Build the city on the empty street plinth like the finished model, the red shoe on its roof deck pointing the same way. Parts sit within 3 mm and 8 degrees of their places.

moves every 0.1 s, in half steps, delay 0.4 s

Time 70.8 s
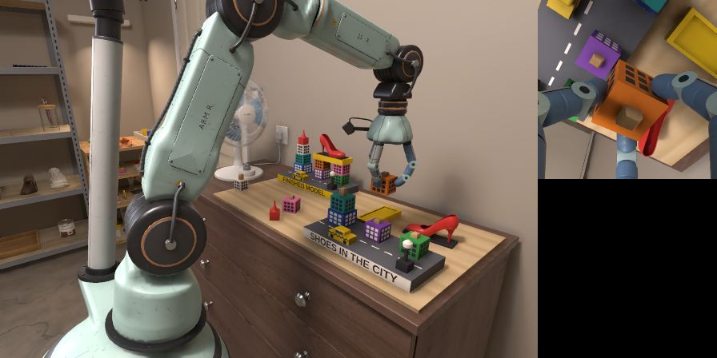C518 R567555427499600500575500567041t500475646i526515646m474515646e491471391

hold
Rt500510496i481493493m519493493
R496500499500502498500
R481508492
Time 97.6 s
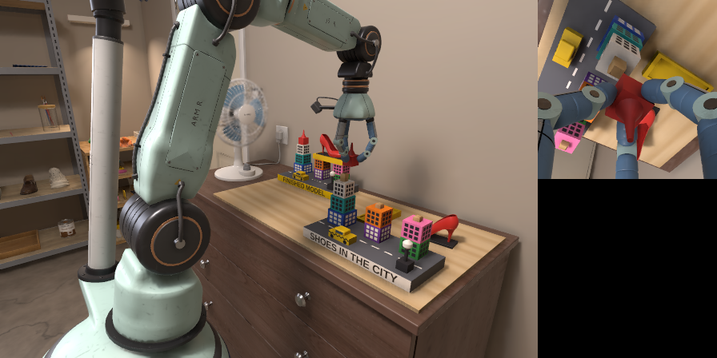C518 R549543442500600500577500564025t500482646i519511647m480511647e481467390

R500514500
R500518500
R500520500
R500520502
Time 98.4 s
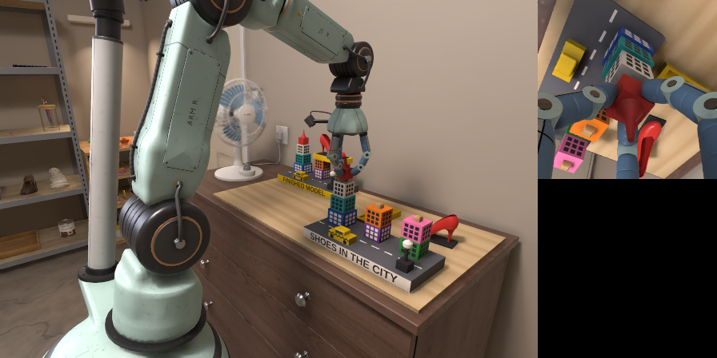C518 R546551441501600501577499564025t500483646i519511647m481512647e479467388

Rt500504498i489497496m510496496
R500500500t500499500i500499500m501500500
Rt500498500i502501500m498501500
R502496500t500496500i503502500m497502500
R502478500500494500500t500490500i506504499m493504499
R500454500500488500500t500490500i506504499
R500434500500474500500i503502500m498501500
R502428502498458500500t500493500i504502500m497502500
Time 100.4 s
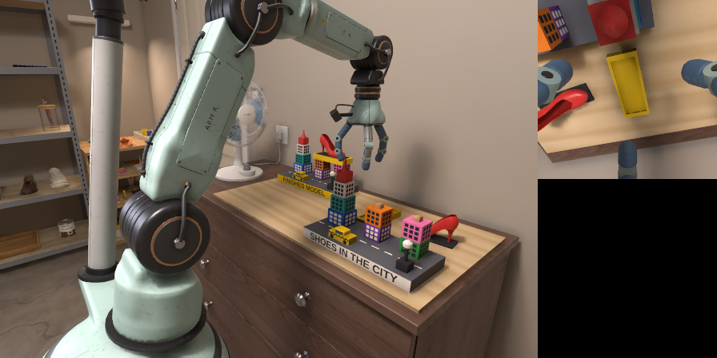C518 R560549451500600500503500600093t500445646i547527646m453527647e492473398

R516562511502458498500
R506548503500470498500
R500528500500484498500
hold
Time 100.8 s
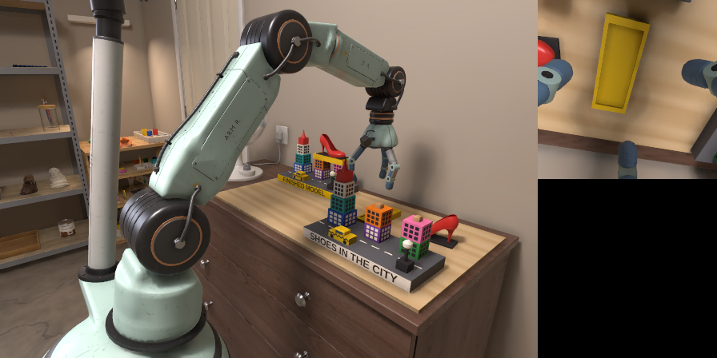C518 R572565459499600499458500591093t500445646i547527646m453528647e505484408

R500500500500500500500
hold
hold
R502518502
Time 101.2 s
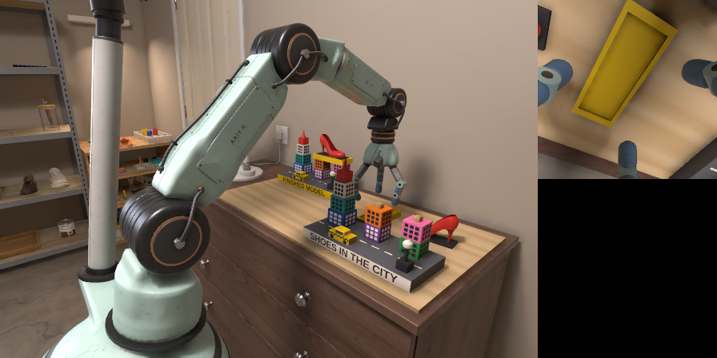C518 R574575461500600500438500579093t500445646i547527646m453528647e508488410

R503536507
R505550507
R507554507t500507500i495497500m505497500
R503546505t500513500i489494500m510494500
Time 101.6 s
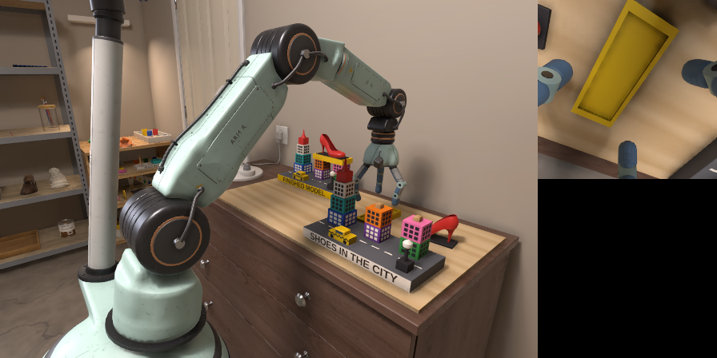C518 R574576461500600500438500578093t500445646i547527646m453528647e508488410

R500534502t500512500m510494500
R500518500t500512500i490494500m510494500
Rt500499500i501500500m510494500
Rt500504499i496496499m505496499
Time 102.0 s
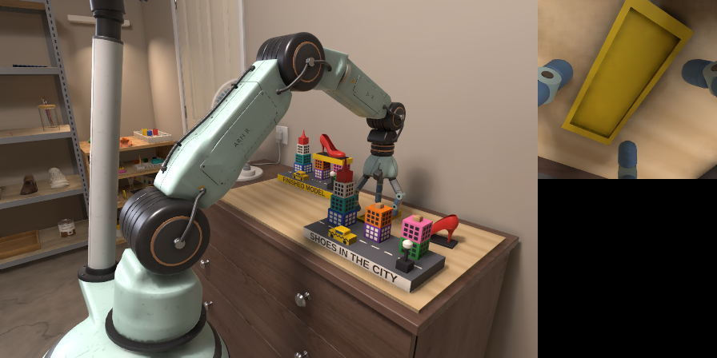C518 R575585462500600500438500578091t500447646i546527646m453527647e511492413

Rt500510498i489491498m509492498
Rt500516497i483489496m511491497
Rt500516497i486490497m511491497
Rt500519496i489489496m512489496
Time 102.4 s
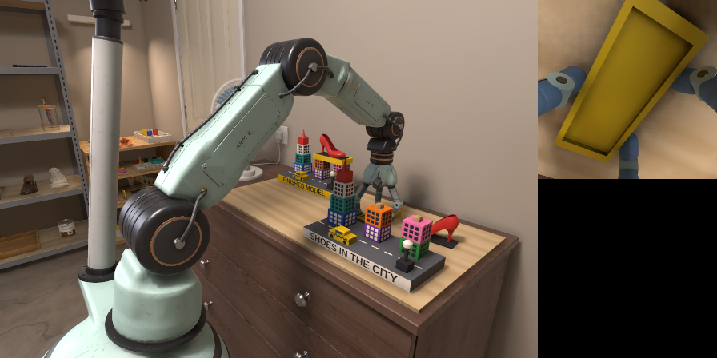C518 R575590462500600500438500578071t500457647i537523647m463523647e512493413

Rt500518496i494489497m510487496
Rt500517496i494488497
Rt500517497i495487498m506486497
hold
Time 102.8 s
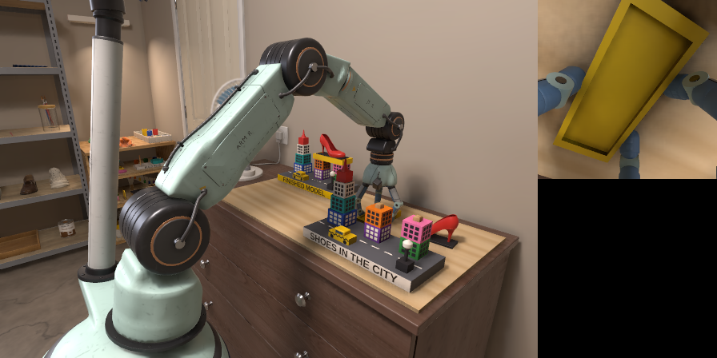C518 R575590462500600500438500579063t500456646i529521646m468522646e512493414

hold
R500488500i496487497m505486497
R500470500500506500500
R500442498500528500500i497487497m504487497
R501418494500550500500
R501408482500566500500t500519496i498487498m503487498
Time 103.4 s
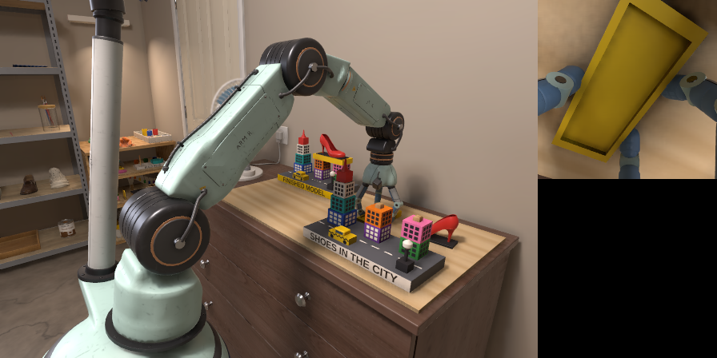C518 R575590462500600500438500579061t500456647i529520646m470520646e512493414

R502412468500574500500
R502420447500576502500
R501432429500574502500
R502444413498574500500
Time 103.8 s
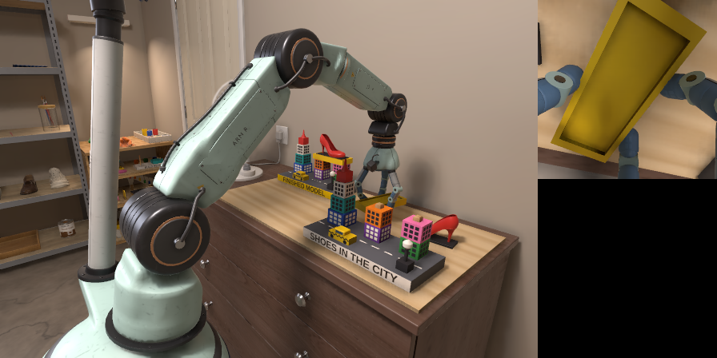C518 R575576461500600500461500592061t500455647i529519646m469519646e510490411

R502454405498572500500
R504462407498568502500
R504468415500562502500
R502478437498550500500
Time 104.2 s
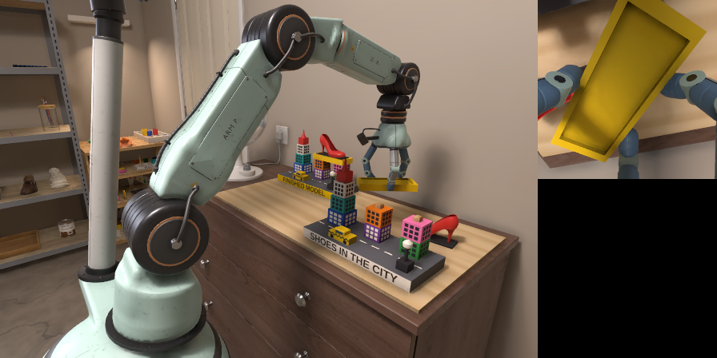C518 R576560448500600500517500599062t500455647i530519646m469519646e505482404

R500490457498540500500
R501510476498532502500
R503522484498526502500
R502518492498516500500
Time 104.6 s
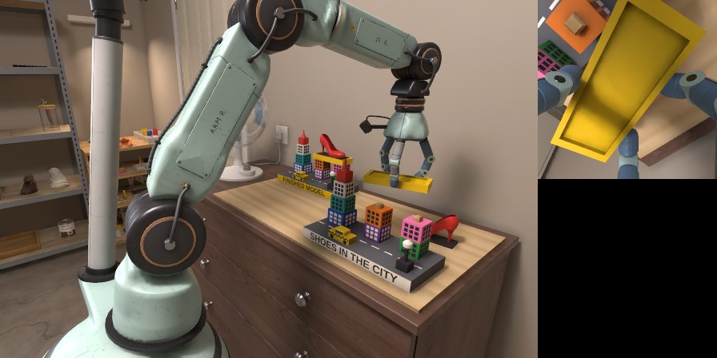C518 R576553431499600501558500582062t500455647i530519646m469519646e499476394

R498506498500504500500
hold
hold
R495506485
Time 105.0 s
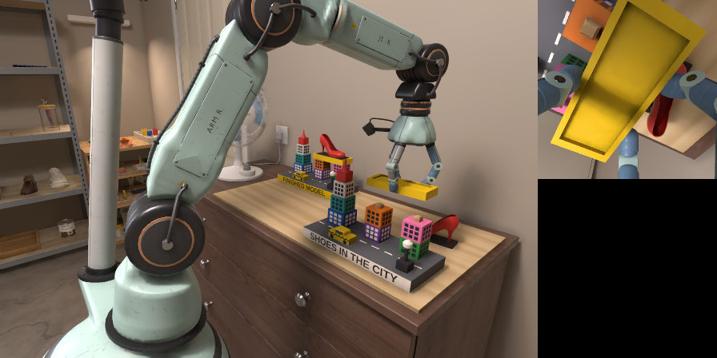C518 R577554424499600499578501562062t500455647i530519646m469519646e498475392

R488514467
R482516456
R482516456500502502500
R488518469
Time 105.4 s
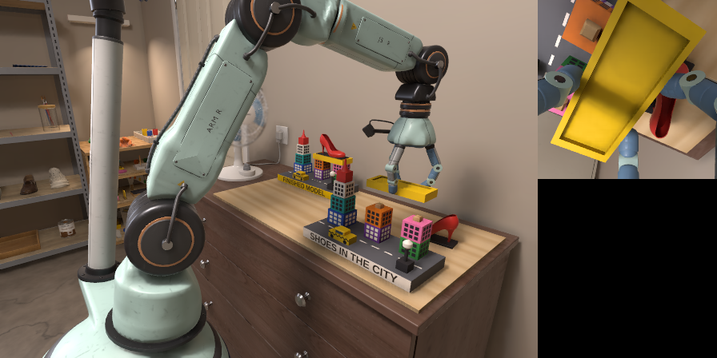C518 R576555424499600500578501562062t500455647i530519646m469519646e498474392

R495518485
R497516493
R500514498
R500514500
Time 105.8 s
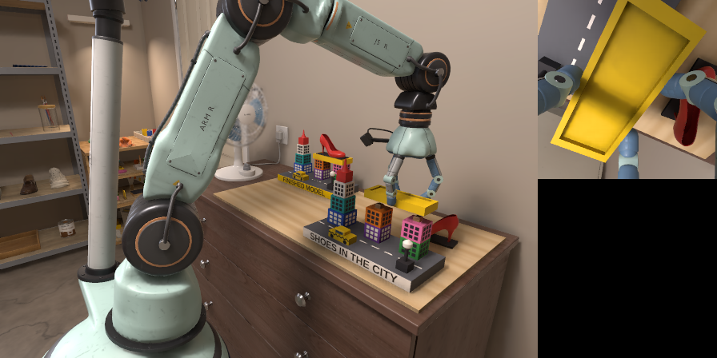C518 R573559414498600500579501561062t500455647i530519646m469519646e495472389

R500514500
R500510500
hold
hold
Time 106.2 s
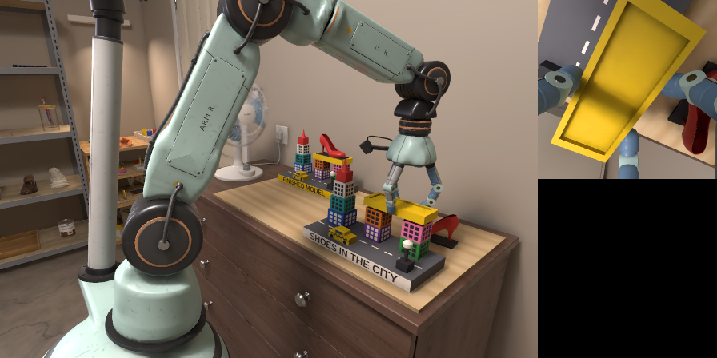C518 R573563413498600500579502561062t500455647i530519646m469519646e495472389

Rt500510498i498495499m502495499
R500500500t500499500i499500500m501500500
Rt500498500i502501500m498501500
R500496500500498500500t500496500i504502500m496502500
R500478500500492500500t500491500i515507500m486506500
R502458500500484500500t500490499i517508500m485507500
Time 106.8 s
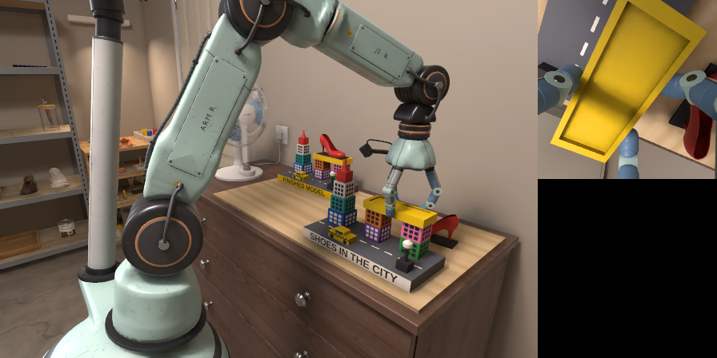C518 R573564413498600499579502561063t500454647i529519646m469520646e496472389

R508450502500464500500t500496499i512505500m489505500
R513452505502446500500t500507499i493495500m506495500
R517470505502446500500t500513500i490493500m510493500
R521488506500454500500t500513500i490494500m510494500
R531502508500450498500t500512500i490494500m510494500
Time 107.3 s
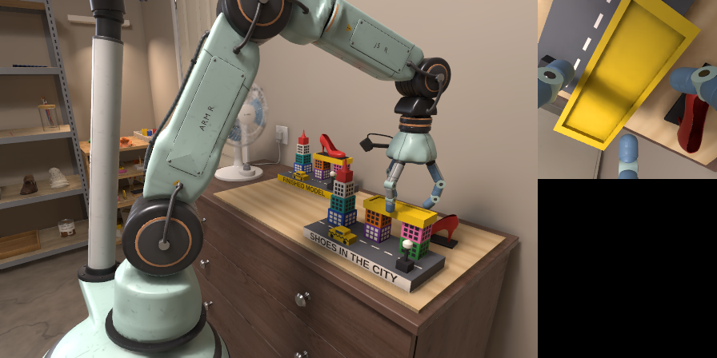C518 R573559413498600499575502566085t500445647i541525646m459525646e495472389

R541512512502440500500t500511500i492495500m509495500
R552524516502432500500t500510500i496498500m504498500
R562536518502428498500t500504500i497498500m503498500
R566540519500428498500t500500501i499499500
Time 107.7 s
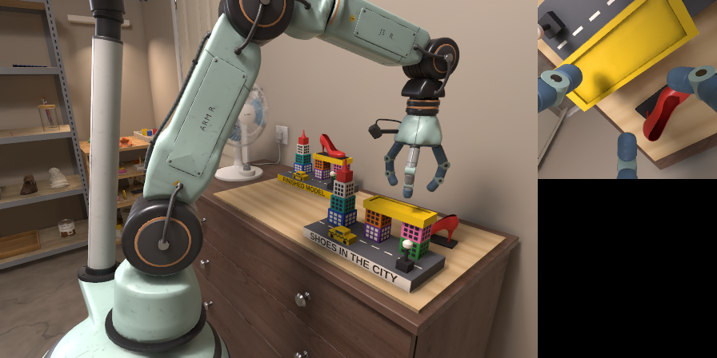C518 R576552414499600499545501589069t500455646i536521646m464521646e496473389

R566540519500428498500t500503499i493496498m507496498
R565540521502428498500t500501500i499500500m501500500
R564538518502430498500t500506499i494497499m506497499
R552532514500440498500t500500501i502501501m498501501
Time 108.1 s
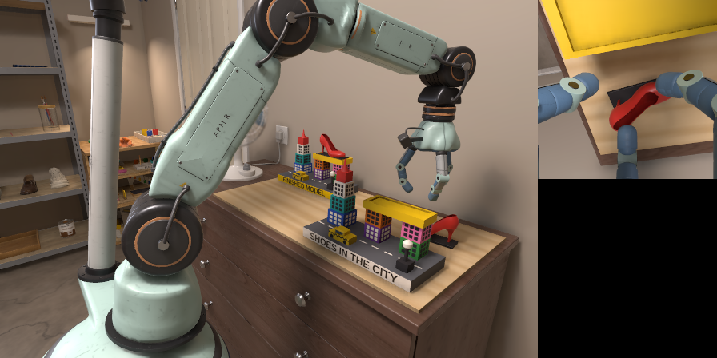C518 R587557418499600500496500600051t500467646i529517646m471517646e507479392

R541526512500454498500m498501501
R523514508500474498500
hold
hold
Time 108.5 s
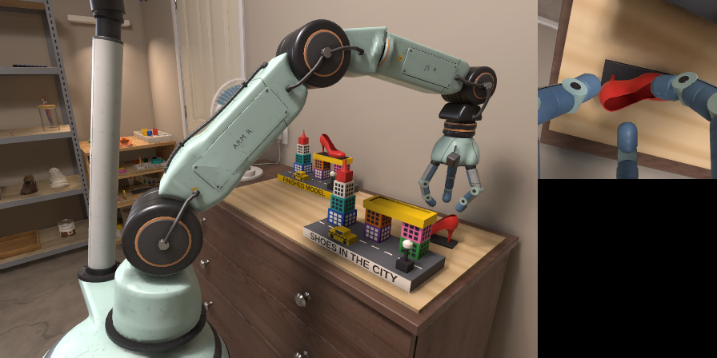C518 R602565422499600500446499584044t500469646i525515646m475515646e520491396

hold
hold
R501522506
R502542511t500507500i495497500m505497500
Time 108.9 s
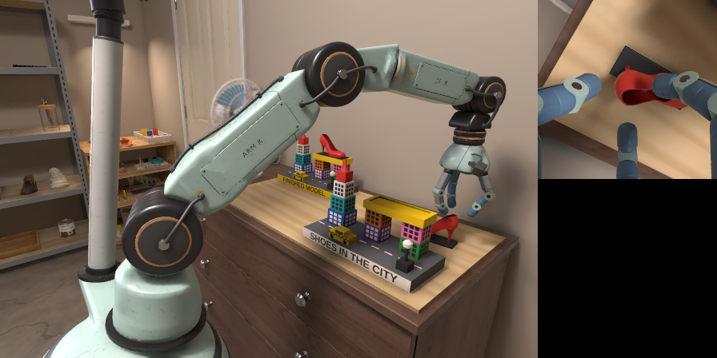C518 R607569423500600500428500570046t500468647i527515646m473515647e526497397

R500546508t500513500i490494500m510494500
R499538504t500513500i490494500m511494500
R500522502t500506500i490495500m510494500
Rt500502499i498500499m502499499
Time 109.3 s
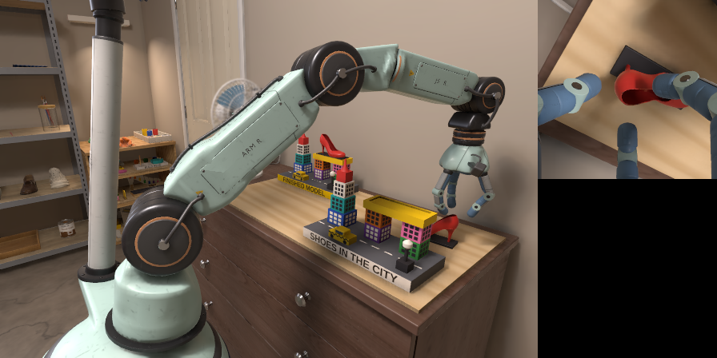C518 R607571424500600500429500570047t500468647i527515646m473516647e526498397

R500506500t500507497i492497496m508496496
Rt500512494i486493492m515493492
Rt500514493i482491491m518491490
Rm518491491
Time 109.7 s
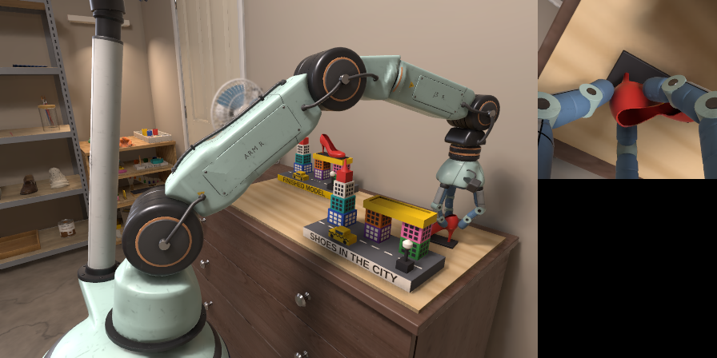C518 R607578425500600500429500570028t500479648i520511647m480511648e527499398

Ri483492492
hold
Rm517492492
hold
R500502500
R500492500
R500478500500504500500
R500464500500524500500
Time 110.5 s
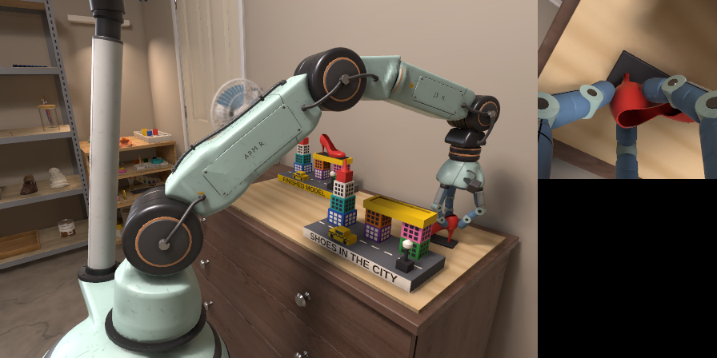C518 R608578425500600500429500570026t500480646i520510646m481510646e527499398

R500458500500546500500
R500448500500562500500
R500442500500572500500t500511495i482492491m518491491
R498440500500576500500
R494444499500576500500
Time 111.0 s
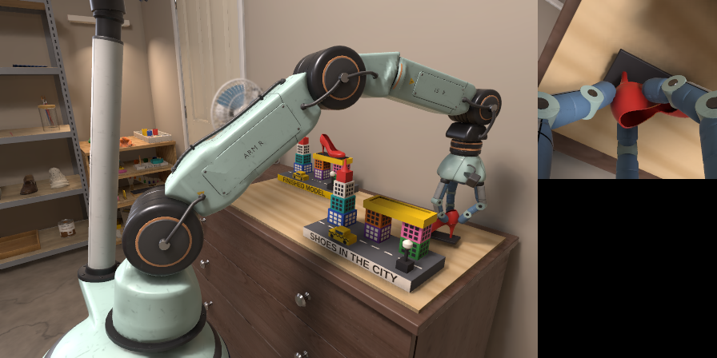C518 R607574425500600500434500575026t500481646i520511646m481511646e526499398

R490450498500576500500
R486456497500576500500
R482462497500572500500
R476470495500566500500
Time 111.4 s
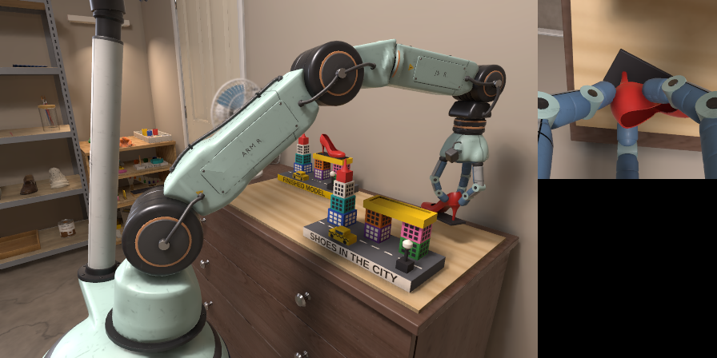C518 R607564425500600500473500596026t500481646i520511646m481511646e525497397

R469472494502568500500
R463472493502574500500
R455476491500576500500i481493491
R449484490500576502500
